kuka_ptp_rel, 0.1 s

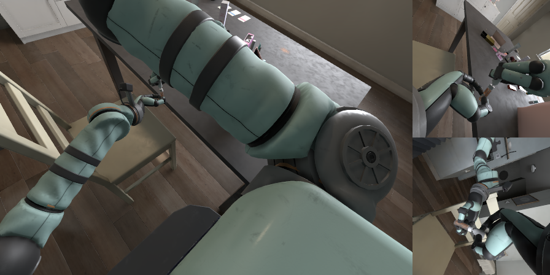R joints 120 7 140 107 61 136 -52, 511 -269 153, 45 20 -87, 3 97 24, 1, tips 15 29 90, 15 47 91, 6 38 53. L joints 61 1 -52 75 54 -44 119, 477 -268 116, -26 -95 -19, -85 12 52, 1, tips 17 -28 90, 17 -46 92, 6 -38 52. Torso joints 197. Camera 140 -54 541, 29 -44 -85, -69 -72 13

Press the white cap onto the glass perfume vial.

R: PTP_REL {A1 0.00, A2 -0.01, A3 0.05, A4 0.08, A5 0.00, A6 -0.01, A7 -0.07}
R: GRIP(0.0)
L: GRIP(0.0)
